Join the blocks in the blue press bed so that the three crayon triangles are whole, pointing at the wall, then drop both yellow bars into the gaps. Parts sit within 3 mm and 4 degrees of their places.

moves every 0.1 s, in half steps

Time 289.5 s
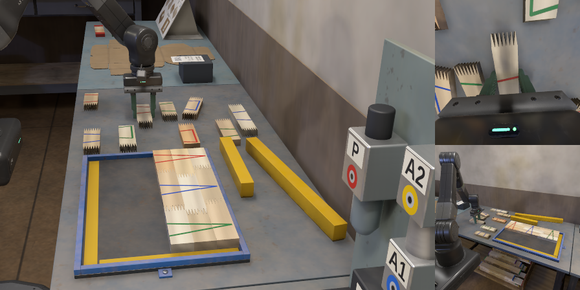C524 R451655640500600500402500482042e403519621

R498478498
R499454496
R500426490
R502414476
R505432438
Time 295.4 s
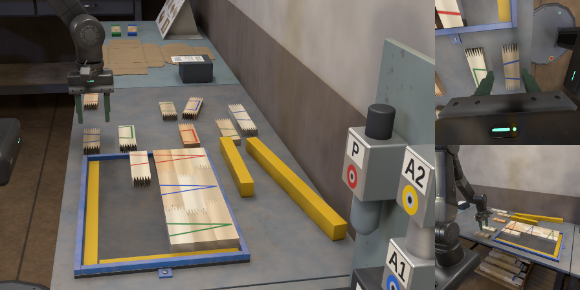C524 R424639589500600500402500482057e382498589

R482542519
R495528503
hold
hold
hold
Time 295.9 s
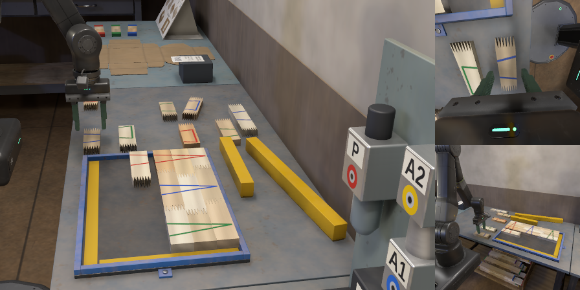C524 R421645591500600500402500482057e387501593

hold
hold
R500500498
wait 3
R498522500
R498542500
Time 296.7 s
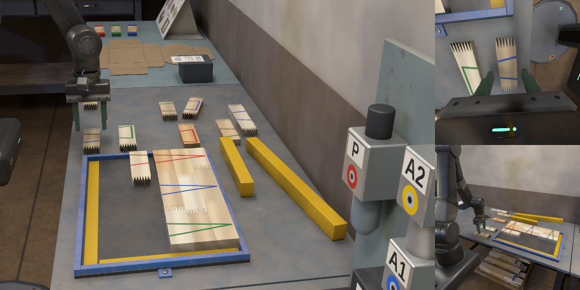C524 R422647591500600500402500482057e389502594

R500546500
R500536500500500500460
R498522500500500500460
R498510500500500498460
hold
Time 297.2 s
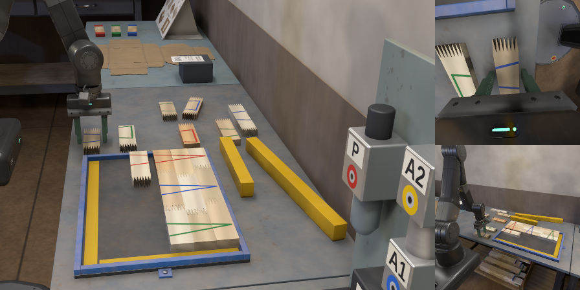C524 R422655591500600500402500482045e398507598

R498500498500500500460
R498498498500500500490
R498498500500500500490
R498500500500500500490
hold
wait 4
